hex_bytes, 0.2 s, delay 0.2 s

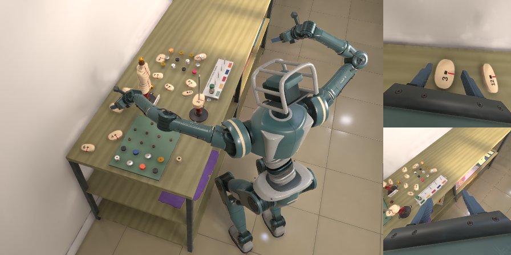R 450 1186 1543, -42 68 60, 82 0 58, 71. L -424 1528 1400, -62 68 38, 52 0 85, 70. Base. Camera 1585, 0 78 62, 100 0 0

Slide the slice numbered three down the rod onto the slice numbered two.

8008008008008008005AB7A88028918008008005D0800800800
